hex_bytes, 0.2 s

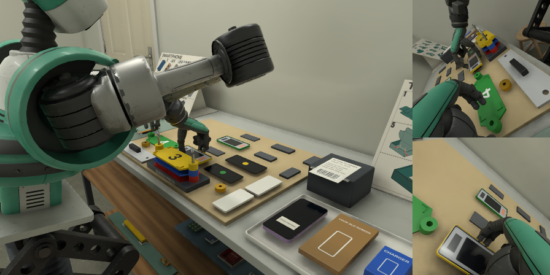R -55 397 885, 0 100 0, 77 0 64, 54, tips 15 11 125, 24 80 125, 6 80 126, -10 40 60, -21 40 54. L -228 379 1100, 11 98 -13, -62 17 76, 51, tips 15 -14 125, 24 -80 126, 6 -80 125, -10 -40 66, -21 -39 60. Base. Camera 437, -1 37 93, 100 3 0

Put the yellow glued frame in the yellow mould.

74679568080080080096F8008008008008008008008008008018067EF7FF8017F4800800800800800800790800800800800800800800800800800800800800800800800800800
